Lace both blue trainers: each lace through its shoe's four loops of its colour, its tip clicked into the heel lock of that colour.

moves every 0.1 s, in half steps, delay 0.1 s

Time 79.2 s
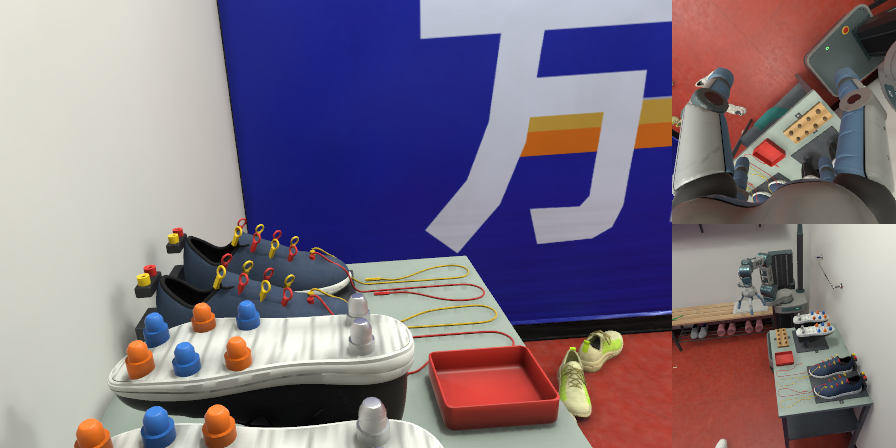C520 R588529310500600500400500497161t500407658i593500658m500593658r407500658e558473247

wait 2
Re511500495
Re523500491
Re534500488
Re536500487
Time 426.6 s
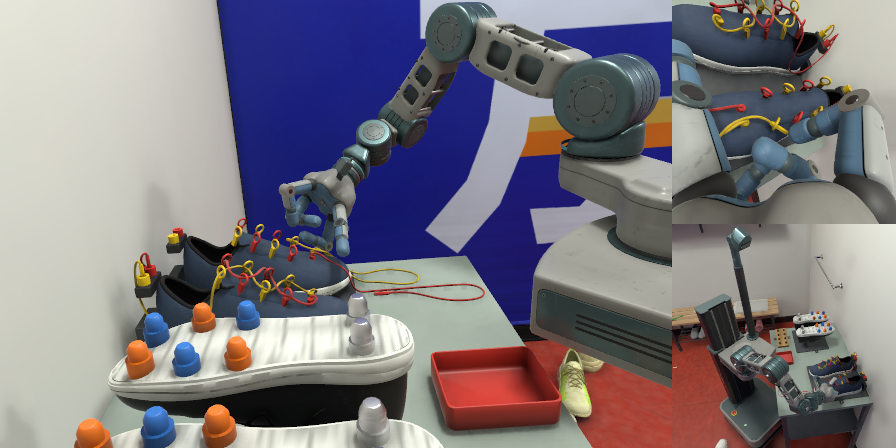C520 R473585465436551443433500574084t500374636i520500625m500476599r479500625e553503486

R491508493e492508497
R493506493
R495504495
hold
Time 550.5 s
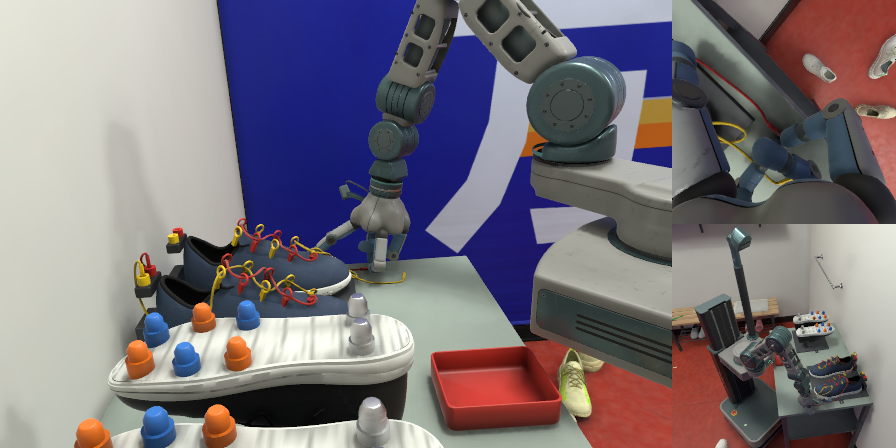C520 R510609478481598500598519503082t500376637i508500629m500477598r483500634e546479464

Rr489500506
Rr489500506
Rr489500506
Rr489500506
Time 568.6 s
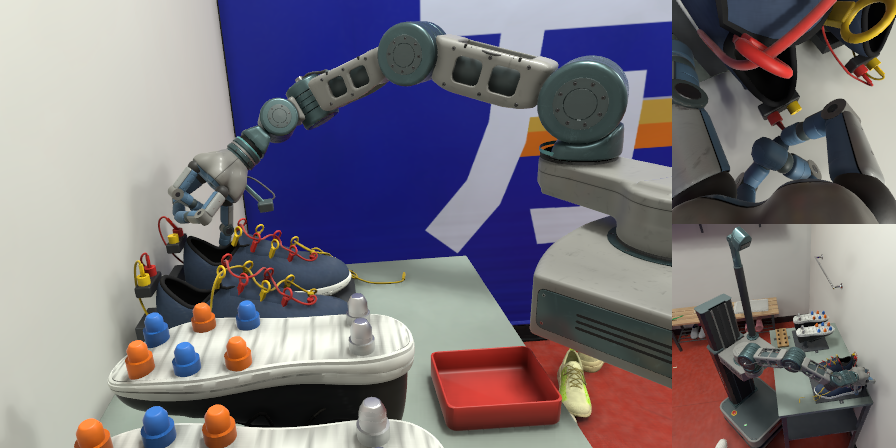C520 R424571459428555458459417462084t500374636i508500632m500477598r494500629e530509469

R500504500
hold
R500504500
hold
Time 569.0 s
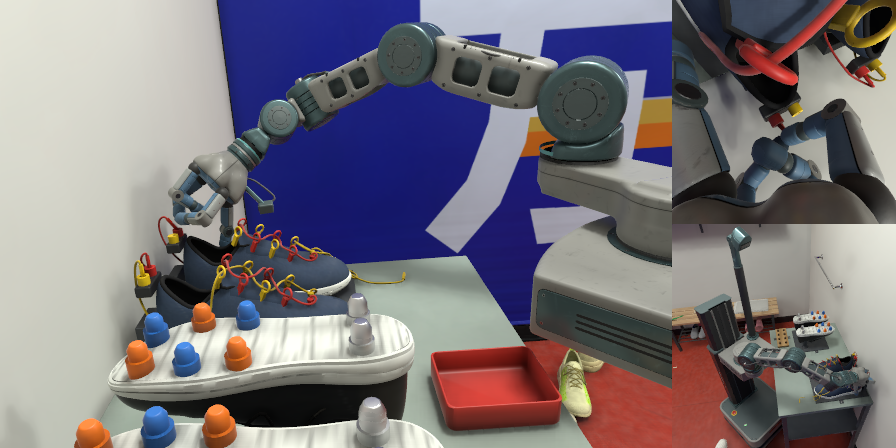C520 R424572459428555458459417462084t500374636i508500632m500477598r494500629e530510470

hold
R502502500
hold
R500500500
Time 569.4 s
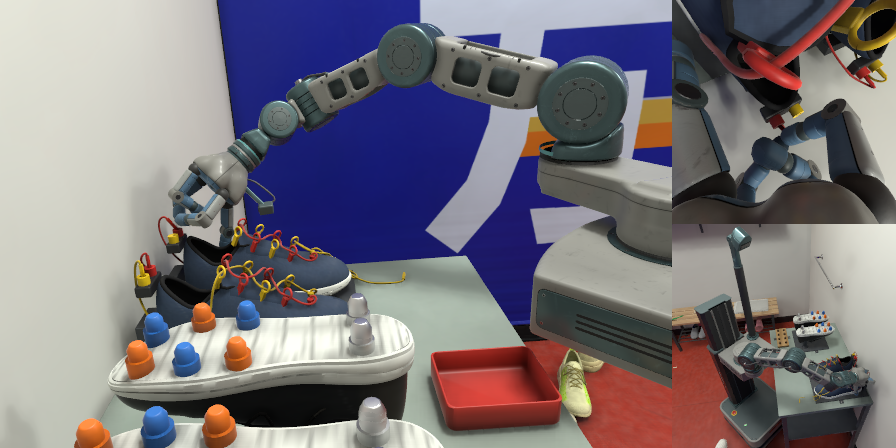C520 R424573459428555458459417462084t500374636i508500632m500477598r494500629e530510470

hold
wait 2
R502496500
R502492500
R502486502
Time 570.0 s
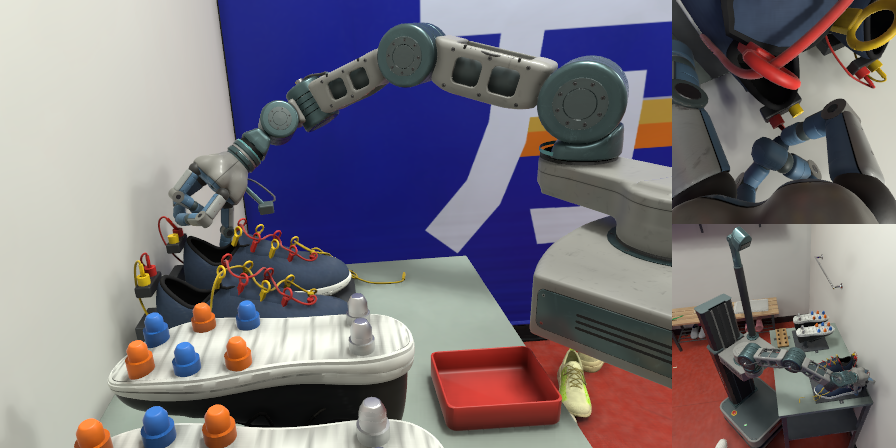C520 R424572459428555458459417462084t500374636i508500632m500477598r494500629e530510470

R502482502
R502476502
R504472501500500498500
R504468499505502493500
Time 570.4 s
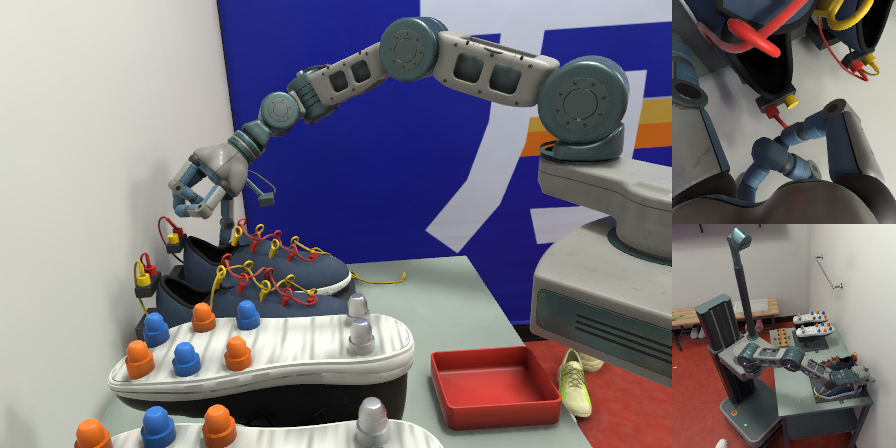C520 R424568459428556458459417462084t500374636i508500632m500477598r494500629e531507470

R506464497510504487500
R509464495512506483500
R509464495515506482500
R508472497512504485500
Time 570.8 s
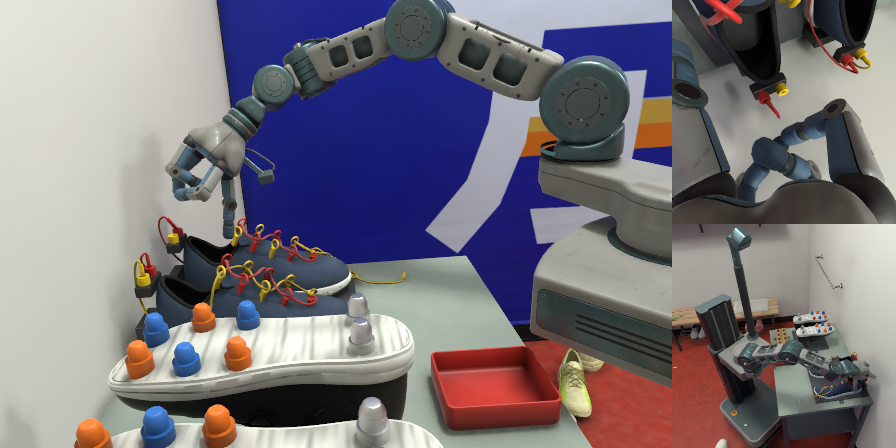C520 R426561459433565464450425458084t500374636i508500632m500477598r494500629e533500466

R504478497508504489500
R502490498
hold
hold
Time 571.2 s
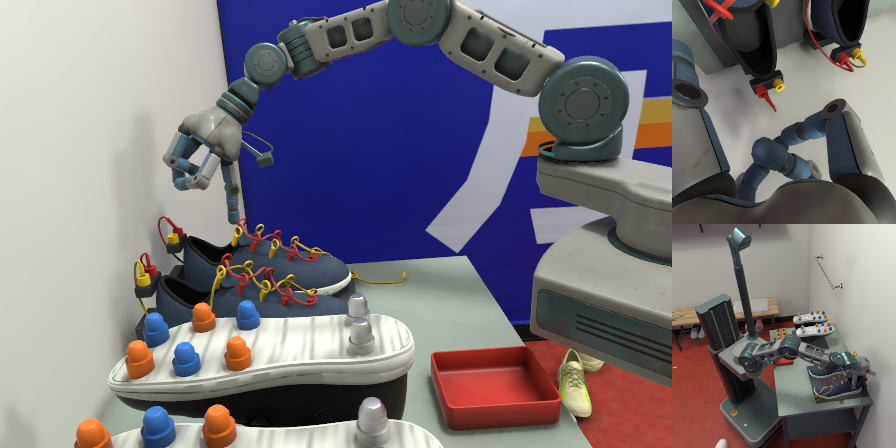C520 R427557458437571469444430455084t500374636i508500632m500477598r494500629e533494462

hold
Rt500537524i513500493m500522518r486500496
Rt500580532m500544529r485500496
Rt500615517m500540525
Rt500584501m500526511
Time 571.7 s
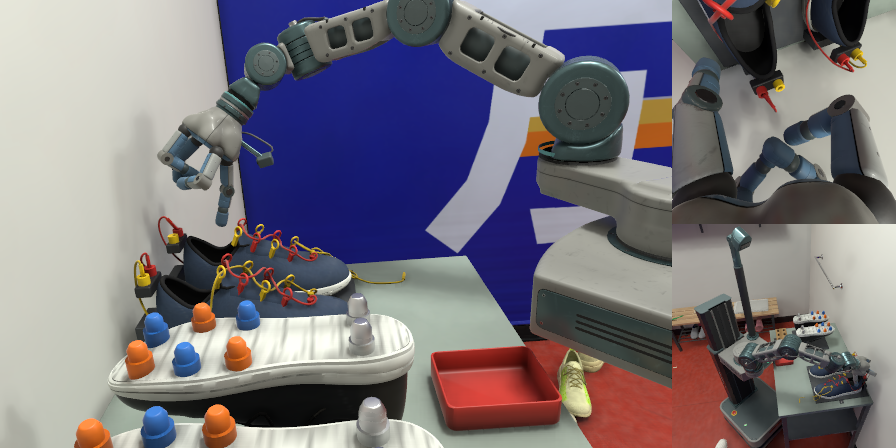C520 R427557458437571469444430455065t500410659i516500627m500494614r486500626e533494462

Rt500545492m500510500
Rm500505499
Rt500509496
hold
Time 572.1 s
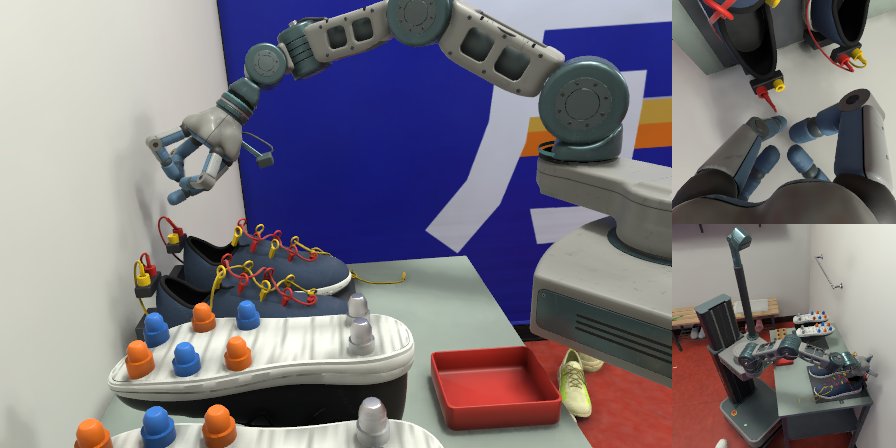C520 R427557458437571469444430455007t500494660i521500625m500519624r479500625e533494462

hold
Rt500492501m500495502
Rt500492501
Rt500489502m500495502
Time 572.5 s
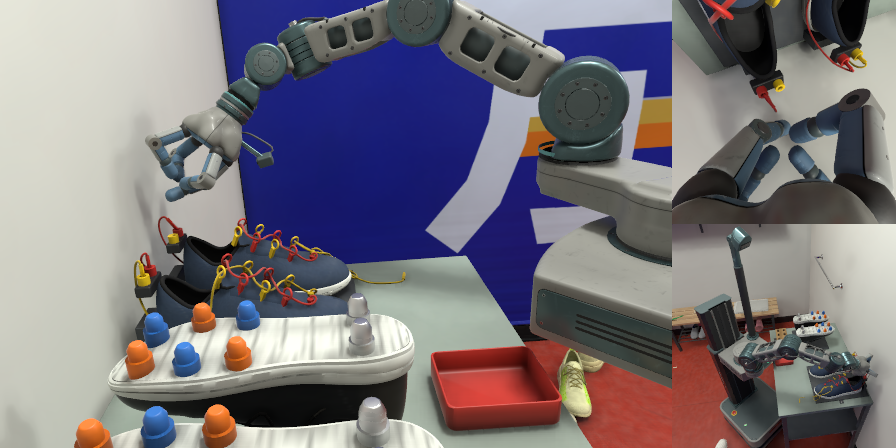C520 R427557458437571469444430455003t500498658i521500625m500520625r479500625e533494462

Rt500473509m500495502
Rt500473508m500495502
Rt500473506m500495501
Rt500472502m500494500
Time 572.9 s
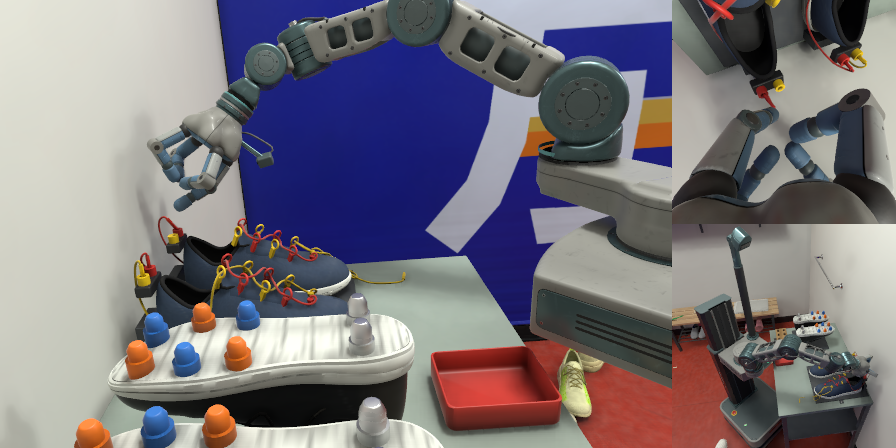C520 R427557458437571469444430455023t500472666i521500625m500514628r479500625e533494462

Rt500472501m500494498
Rt500472498m500493497
Rt500474496m500493497
Rt500478495m500493496
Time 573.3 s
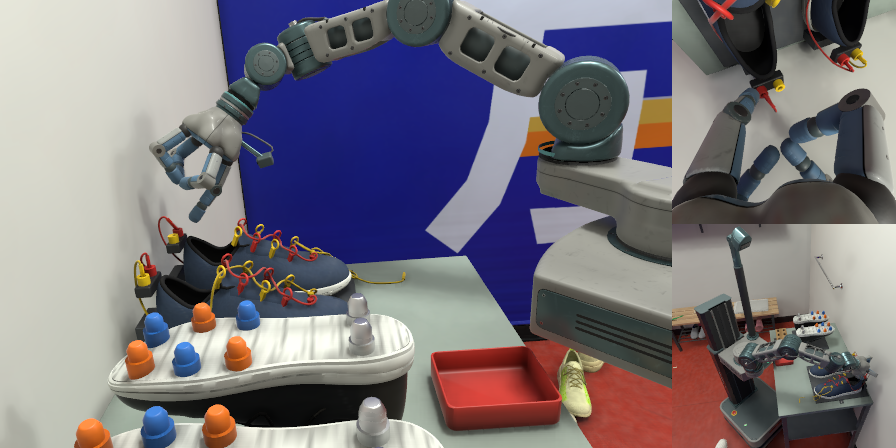C520 R427557458437571469444430455050t500438668i521500625m500507627r479500625e533494462

Rt500480493m500493496
Rt500492496m500495500
Rt500488494m500494499
Rt500479490m500493494
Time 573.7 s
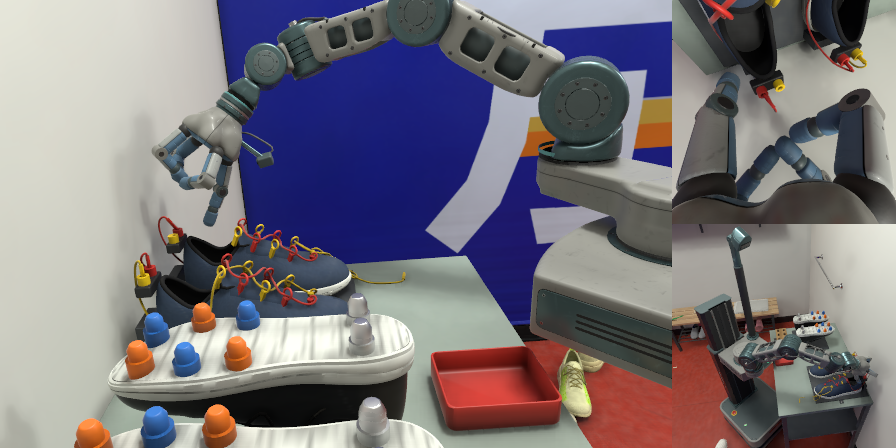C520 R427557458437571469444430455067t500413661i521500625m500499623r479500625e533494462

Rt500477488m500493492
Rt500481488m500493492
Rt500488491m500494493
Rt500486489m500494494
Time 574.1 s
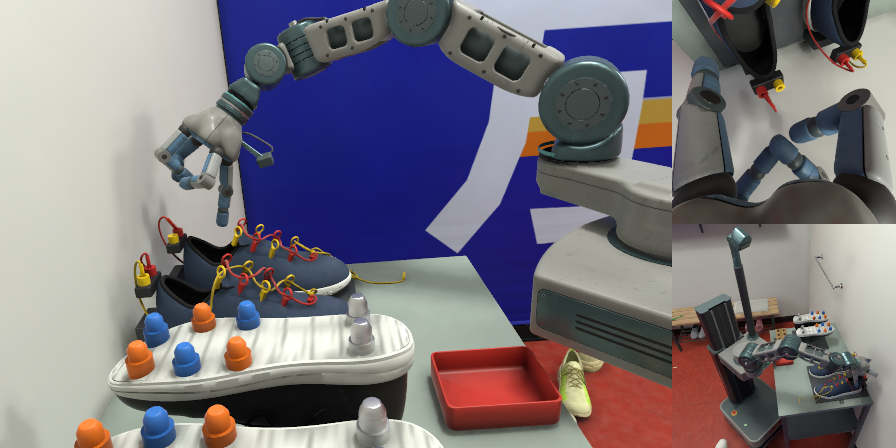C520 R427557458437571469444430455083t500389649i521500625m500491617r479500625e533494462

Rt500488490m500494493
Rm500495494
Rm500495493
Rm500495493
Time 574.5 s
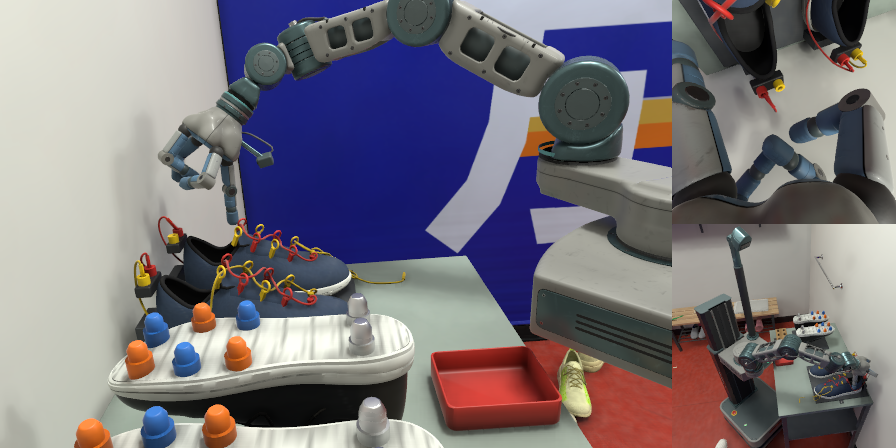C520 R427557458437571469444430455091t500375637i521500625m500484609r479500625e533494462

Rm500495493
Rm500495494
Rt500502501m500496495
Rt500500499m500498497
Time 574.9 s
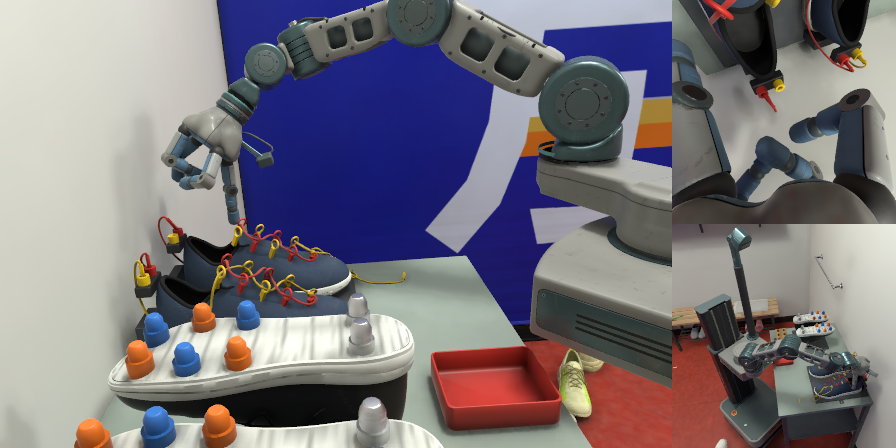C520 R427557458437571469444430455086t500374636i521500625m500479602r479500625e533494462

Rt500500499
hold
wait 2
Rt500496497
hold
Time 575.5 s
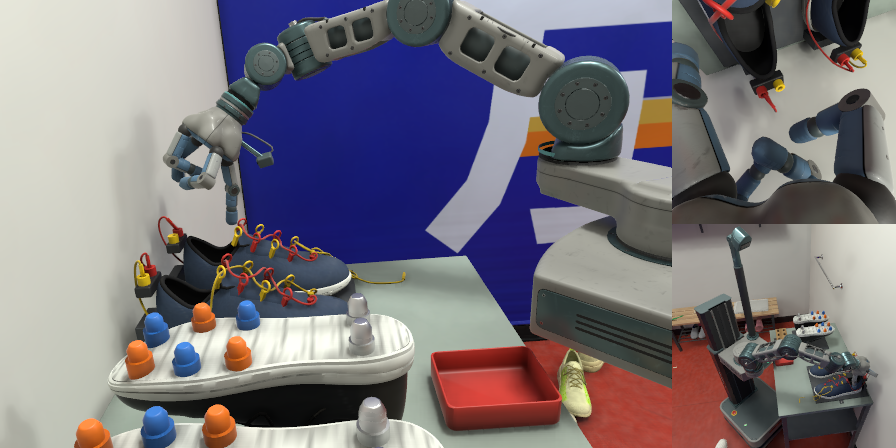C520 R427557458437571469444430455080t500378639i521500625m500477599r479500625e533494462

hold
hold
R500506500500502500500
R498516502500504500500
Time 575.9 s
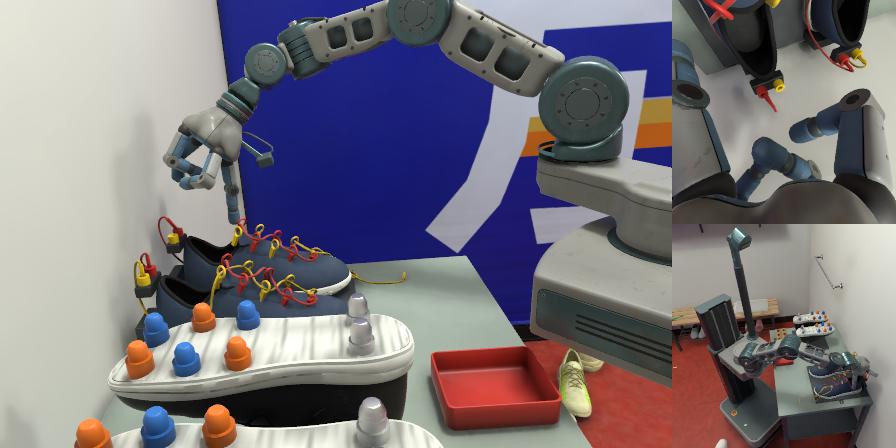C520 R427557458436571469444430456084t500374636i521500625m500477599r479500625e533494462

R496526501498506500500
R496534501496508499500
R494536499498508500500
R492532499498508500500
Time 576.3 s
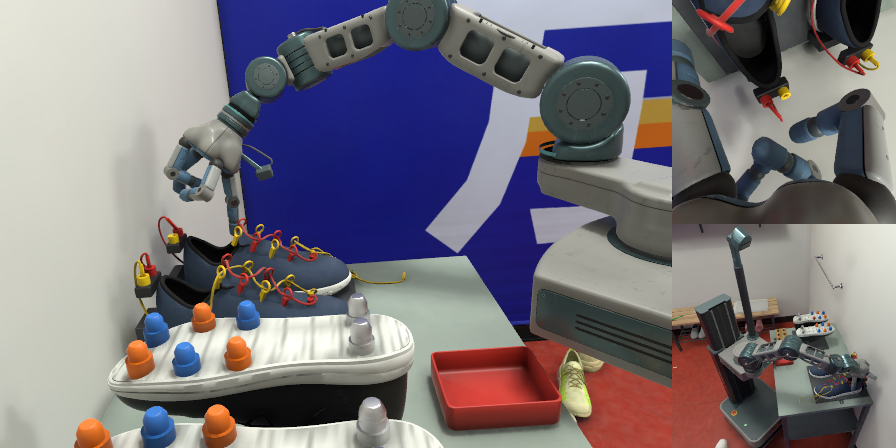C520 R426563459435570471442430460084t500374636i521500625m500477599r479500625e533496462

R490528497
R488524496
R486520496
R487518494
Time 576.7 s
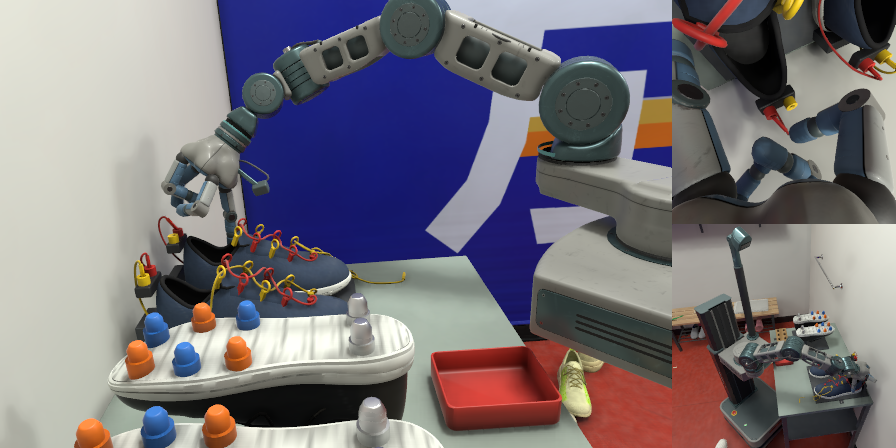C520 R424569458435570472441429462084t500374636i521500625m500477599r479500625e531498461

R489514494
R490510497
R494508497500502500500
R494506497
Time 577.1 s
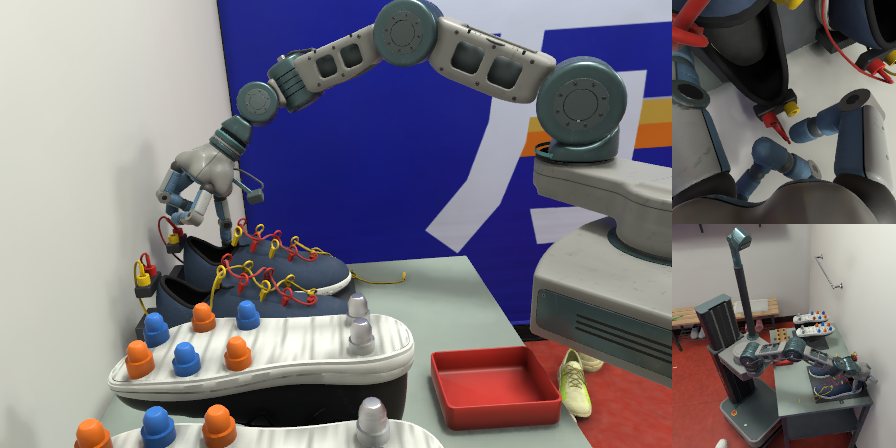C520 R421572457435570472440429462084t500374636i521500625m500477599r479500625e528501461

hold
hold
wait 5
Ri495500502r505500502
hold
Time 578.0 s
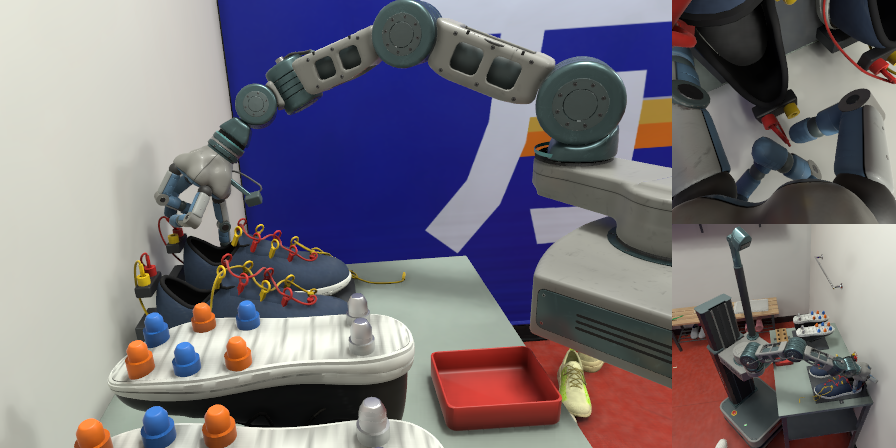C520 R421573457434570473440429462084t500374636i521500625m500477599r479500625e527502460

Ri495500502r505500502
Ri495500502r505500502
Ri495500502r505500502
Ri495500501r505500501
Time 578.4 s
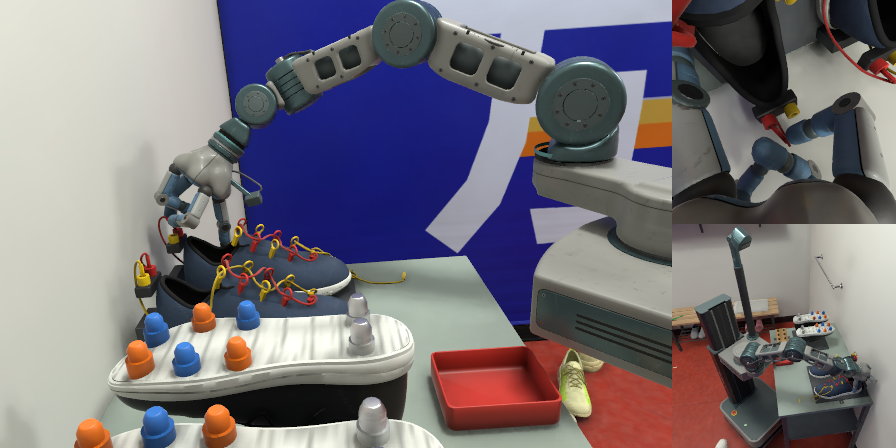C520 R421573457434570473440429462084t500374636i516500627m500477599r485500627e527502460

Ri494500500r506500499
Ri494500498r507500498
Ri493500497r507500497
Ri493500496r507500497
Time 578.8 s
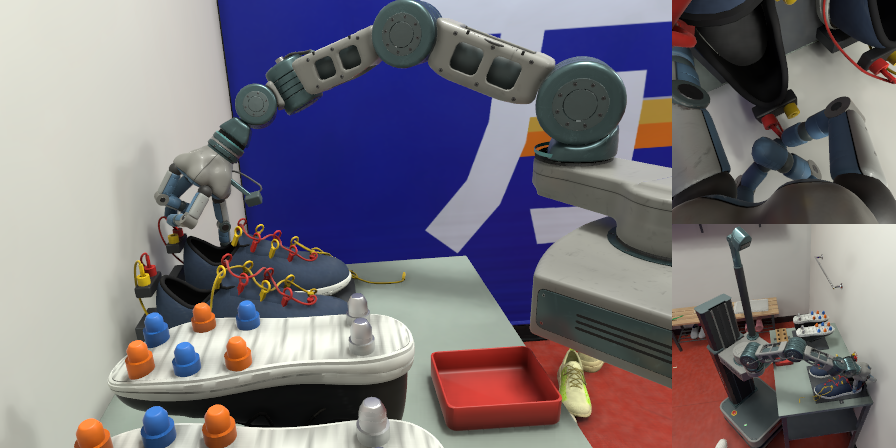C520 R421573457434570473440429462084t500374636i509500628m500477599r492500628e527502460

Rr507500495
Ri493500495
hold
R500500500497496504500
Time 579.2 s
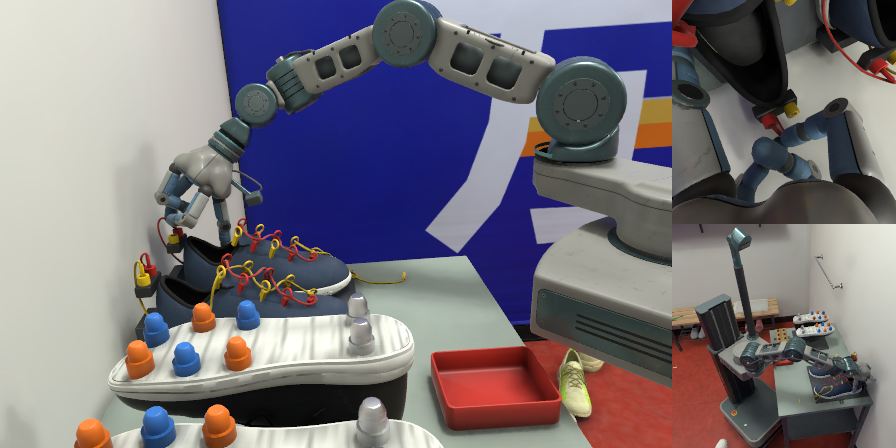C520 R421573457434570473440429462084t500374636i508500629m500477599r493500629e527501460

R502500500497492508500
R502500500495488509500
R502500500493488509500
R502500500492486511500
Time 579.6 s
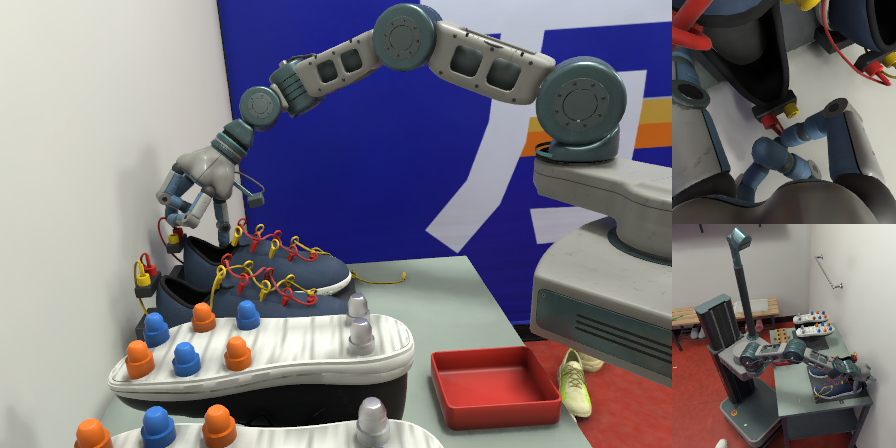C520 R421572457433567468445426461084t500374636i508500630m500477599r493500629e528504463

R502498500492486513500
R502500500490488513500
R502498500490488513500
R502498500490488513500
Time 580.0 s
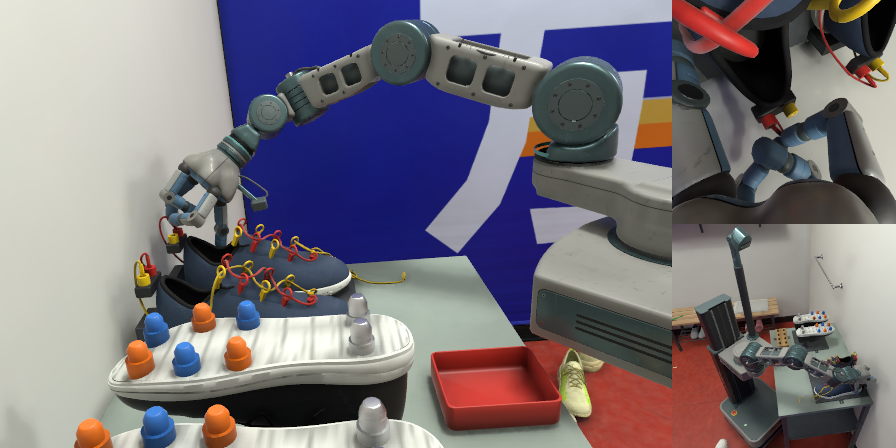C520 R422572456431559458455420461084t500374636i508500630m500477599r493500629e527509467

R502500500488490513500
R502500502491492511500
R502500500493492507500
R502500500495494505500
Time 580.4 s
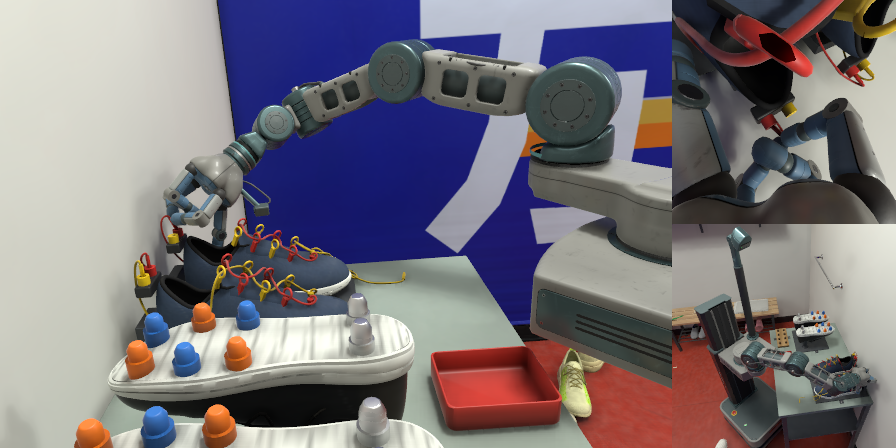C520 R422572456430550449465414464084t500374636i508500630m500477599r493500629e526517472

R500500500498498502500
hold
hold
R500500500
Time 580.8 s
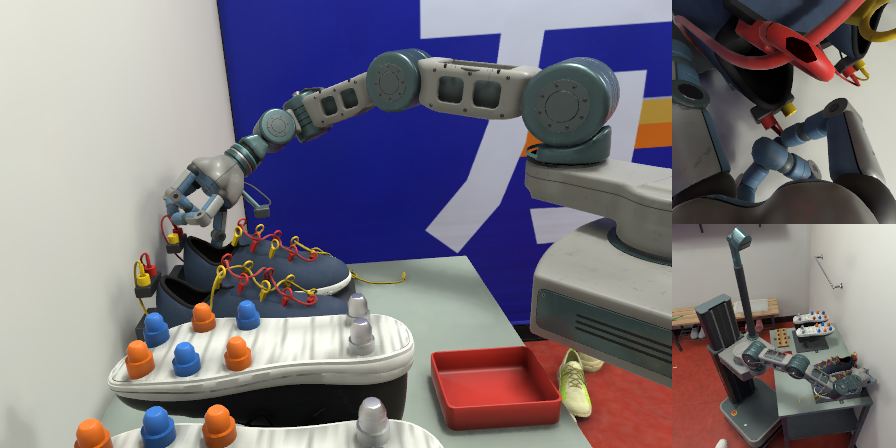C520 R422571456431547446468412465084t500374636i508500630m500477599r493500629e526519472

hold
hold
R500500500497498504500
R502500502493496507500
R502500502491494509500
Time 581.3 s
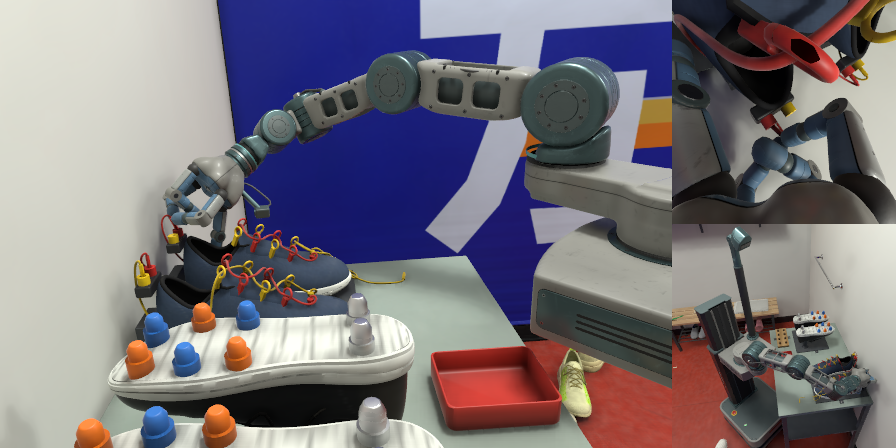C520 R422571456430546445469411465084t500374636i508500630m500477599r493500629e526520473

R502502502491492509500
R502502502493494507500
R502504502496496503500
R504504503
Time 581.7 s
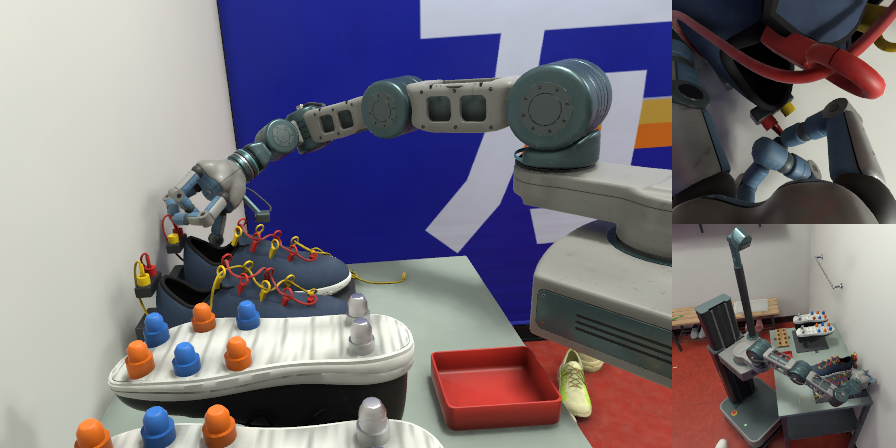C520 R423571457431539439476408469084t500374636i508500630m500477599r493500629e524530473

hold
R502504500
hold
R500504500
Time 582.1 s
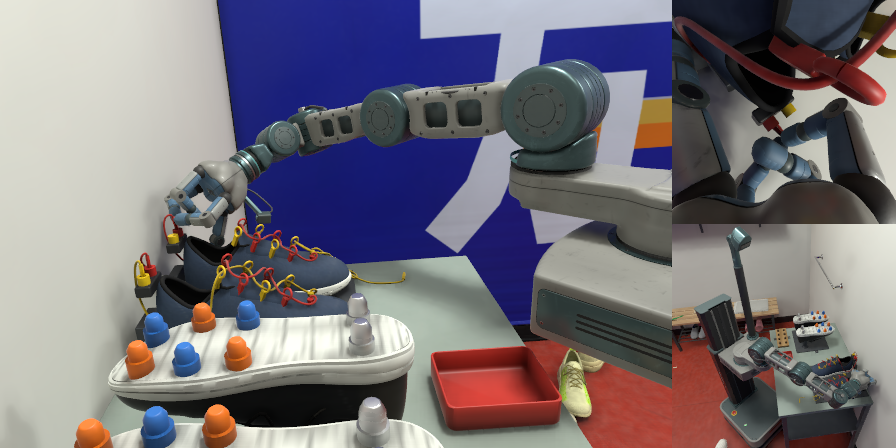C520 R423572457431538439476408470084t500374636i508500630m500477599r493500629e523534473

R500502500
hold
hold
hold
hold
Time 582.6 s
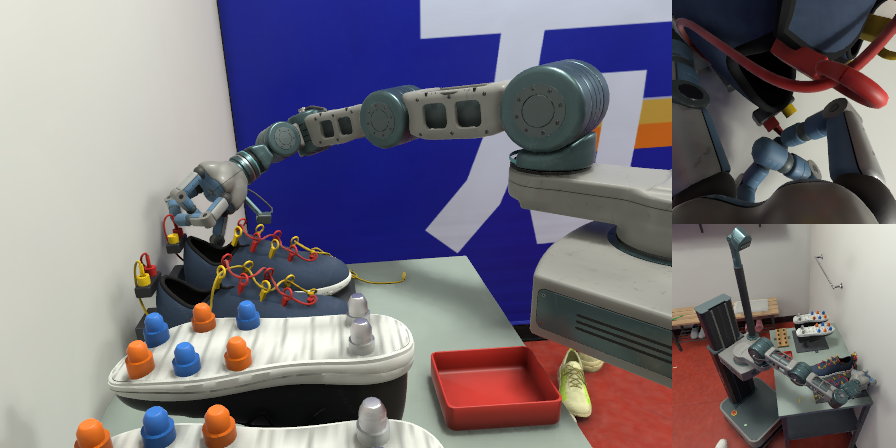C520 R423572457431538439476408470084t500374636i508500630m500477599r493500629e523534472

hold
Ri509500506r500500499
Ri506500500r501500500
Ri510500508r500500501
Ri511500507r500500501
Ri511500507
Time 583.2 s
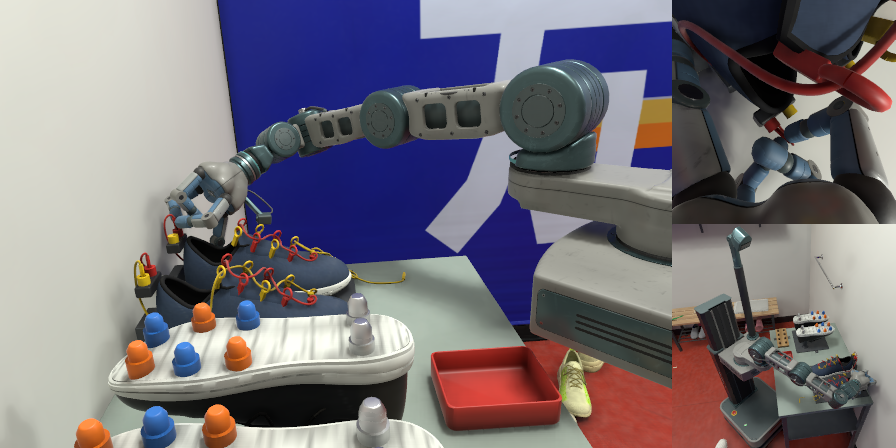C520 R423572457431538439476408470084t500374636i515500632m500477599r493500629e523534473

Ri511500506
Ri512500506
Ri512500505
Ri512500505
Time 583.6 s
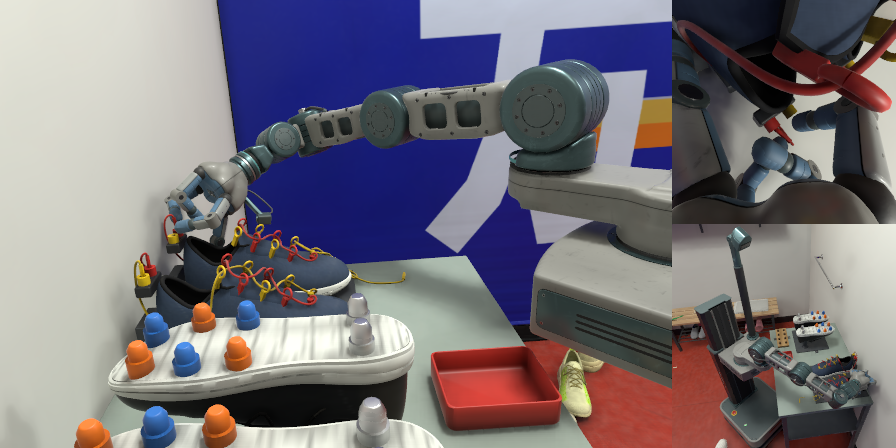C520 R423572457431538439476408470084t500374636i528500641m500477599r493500629e523534472

Ri513500504
Ri513500503
Ri513500503
Ri513500502
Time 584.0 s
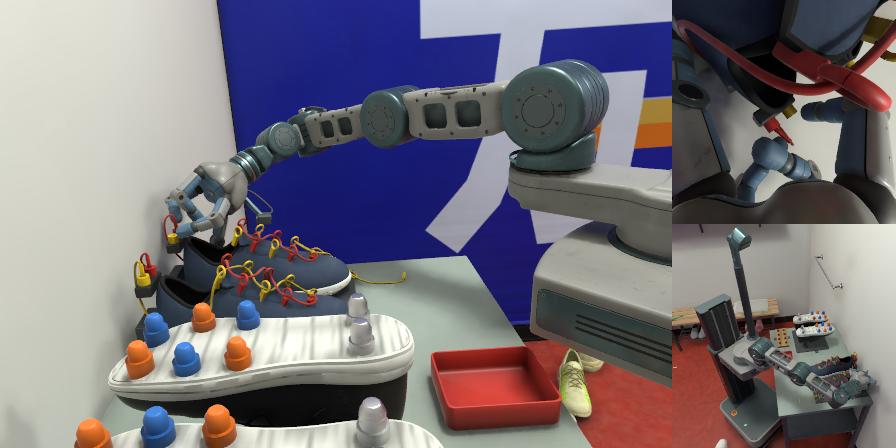C520 R423572457431538439476408470084t500374636i543500647m500477599r493500629e523534472

R500498500i512500502
R498496500i510500502
R496492499500502500500i508500502e497476504
R496488501i501500502e501456506
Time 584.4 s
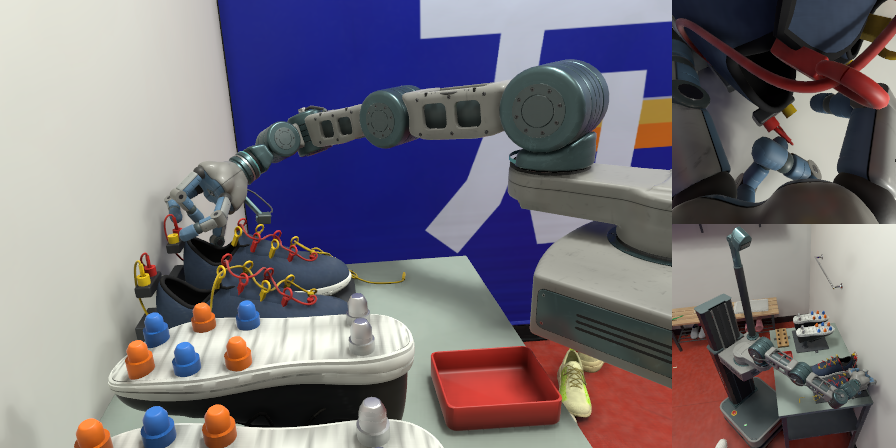C520 R423572457431538439476408470084t500374636i557500649m500477599r493500629e523534472

R498482502502504498500i500500503
R498480502507508495500e512426504
R502476502509510493500i498500503e516416498
R508472503511510489500i498500503
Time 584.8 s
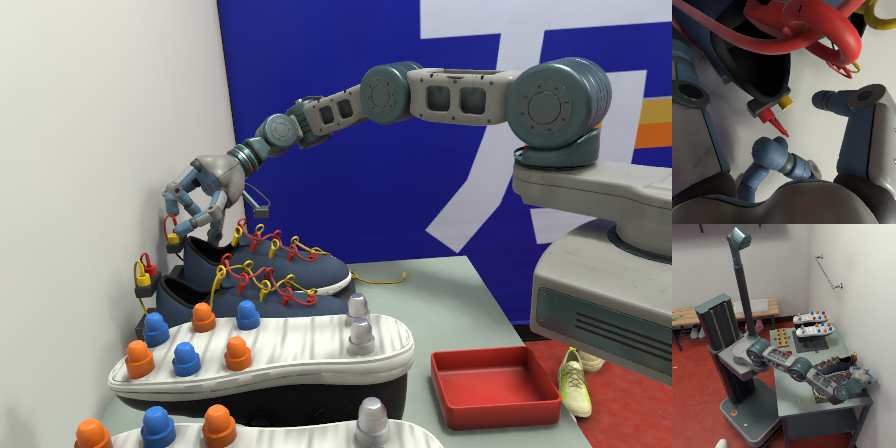C520 R422569457429540442474409469084t500374636i559500652m500477599r493500629e524522473

R510470501516512484500
R512470500521514477500i501500502
R518466502523514475500i502500502
R516466502524514473500i503500502
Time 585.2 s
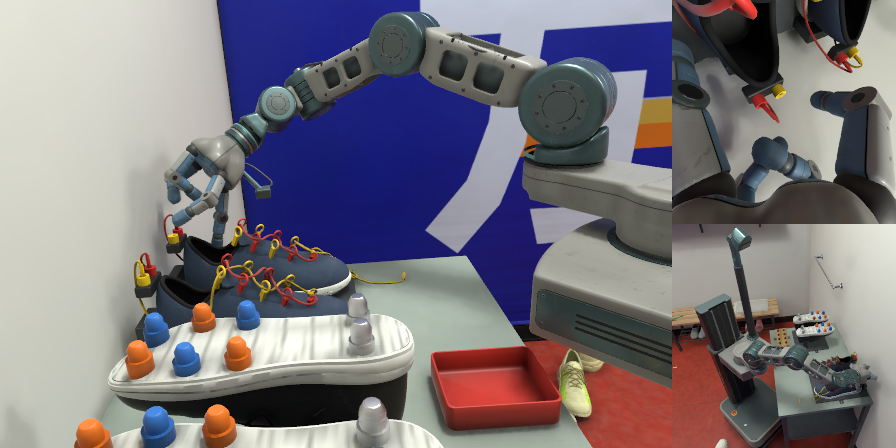C520 R424563458430554453461416462084t500374636i558500655m500477599r493500629e528503469

R512472502519514476500i503500502
R510480499514510484500i502500501
R506490501507506491500
hold
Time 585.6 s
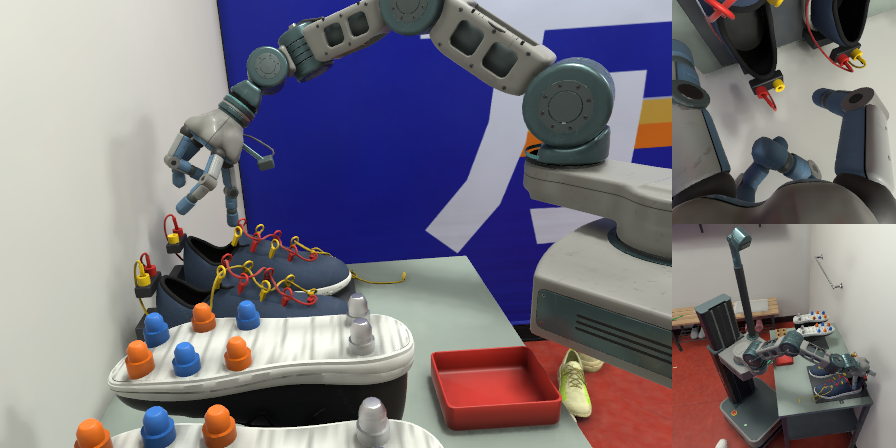C520 R427558459436570468445429455084t500374636i562500657m500477599r493500629e531490461

hold
hold
hold
Rt500537525i467500479m500522518r487500495
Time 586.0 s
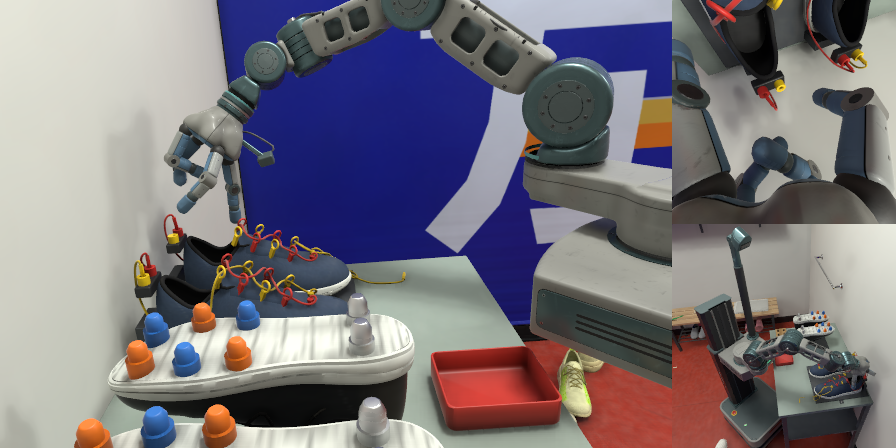C520 R427557459437571470444431455084t500374636i562500657m500477599r493500629e532489460

Rt500581533i459500467m500544529
Rt500614518m500540524r489500496
Rt500588499m500526511
Rt500546491m500510500
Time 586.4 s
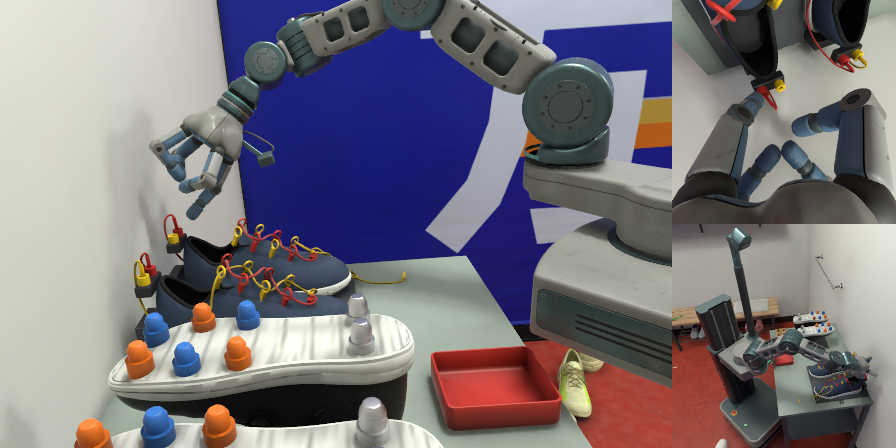C520 R427557459437571470444431455026t500469667i523500629m500514625r481500625e531489460

Rt500515494m500505499r499500500
Rt500507497
hold
hold
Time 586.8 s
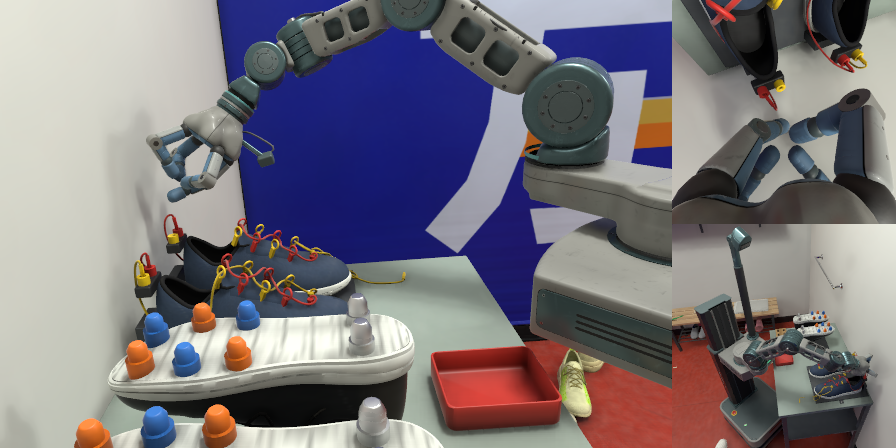C520 R427557459437571470444431455004t500498658i521500625m500521624r480500625e531489460

Rt500492501m500495502
hold
Rt500489502m500495502
Rt500473509m500495502
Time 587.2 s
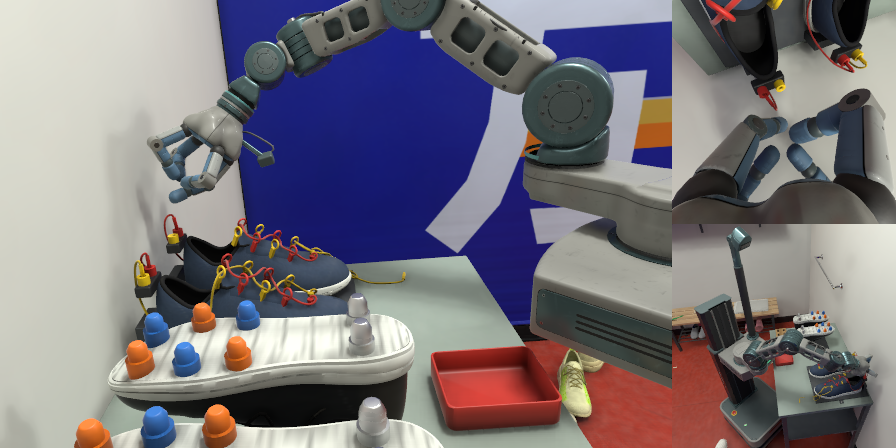C520 R427557459437571470444431455006t500492659i521500625m500517626r480500625e531489460

Rt500473508m500495502
Rt500473506m500495501
Rt500472502m500494500
Rt500472500m500494499
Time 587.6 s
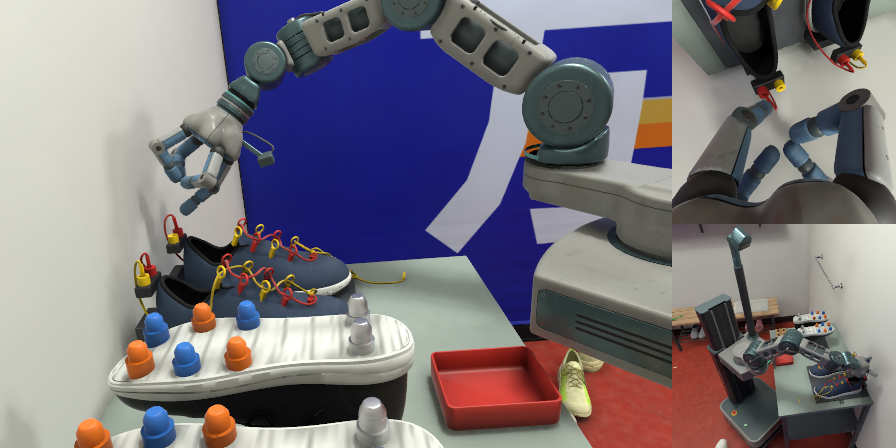C520 R427557459437571470444431455032t500461668i521500625m500512628r480500625e531489460

Rt500472498m500493498
Rt500473496m500493496
Rt500475494m500493496
Rt500481494m500493495
